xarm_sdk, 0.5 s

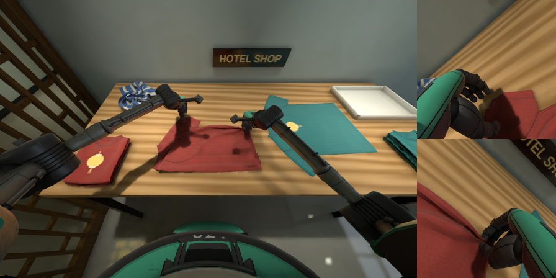R 540 -171 825, 4 0 -100, 100 1 4, 0, tips 17 44 121, 20 60 125, 4 59 125, -12 54 122, -28 55 109. L 614 120 848, 4 0 -100, -100 0 -4, 49, tips 14 -15 125, 22 -79 125, 4 -79 125, -12 -79 122, -28 -81 109. Base. Head 0 48. Camera 117 0 1322, 60 0 -80, 0 -100 0
right.set_servo_cartesian([540.4, -171.4, 825.2, 177.5, -0.1, 90.5])
right.set_gripper_position(2)
right.move_thumb(16.9, 44.4, 121.0)
right.move_index(20.5, 60.2, 125.3)
right.move_middle(3.8, 59.1, 124.9)
right.move_ring(-12.5, 54.0, 122.0)
right.move_little(-27.8, 55.5, 109.4)
left.set_servo_cartesian([613.9, 120.2, 847.6, -177.7, -0.1, -89.8])
left.set_gripper_position(437)
left.move_thumb(14.2, -14.5, 124.7)
left.move_index(21.8, -79.1, 125.2)
left.move_middle(4.1, -78.7, 125.4)
left.move_ring(-12.4, -79.1, 121.8)
left.move_little(-28.0, -80.7, 109.0)
base.move(0.0, 0.0, 0.0)
head.move(0.0, 48.1)

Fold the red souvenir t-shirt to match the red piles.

right.set_servo_cartesian([540.4, -171.5, 825.1, 177.5, -0.1, 90.5])
right.set_gripper_position(0)
right.move_thumb(19.0, 67.6, 108.6)
right.move_index(20.0, 41.5, 117.9)
right.move_middle(4.1, 50.2, 120.7)
right.move_ring(-12.4, 54.6, 121.9)
right.move_little(-27.7, 55.4, 109.4)
left.set_servo_cartesian([614.4, 117.4, 847.5, -177.6, -0.1, -89.8])
left.set_gripper_position(431)
left.move_thumb(14.3, -14.6, 124.7)
left.move_index(21.0, -78.2, 125.2)
left.move_middle(3.5, -78.5, 125.7)
left.move_ring(-12.5, -79.3, 121.5)
left.move_little(-27.9, -80.8, 109.0)
base.move(0.0, -0.1, 0.0)
